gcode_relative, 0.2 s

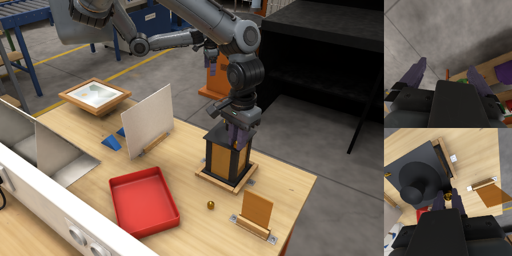R 379 -605 174, 0 1 -100, 46 -89 -1, 19. L 556 213 2, 0 0 -100, 0 -100 0, 94. Base. Camera 107 -1183 684, 20 78 -59, 97 -25 -1

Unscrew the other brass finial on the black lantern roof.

T1 G91 G1 X0.0 Y0.0 Z0.0 A0.0 B0.0 C24.4 S0.0
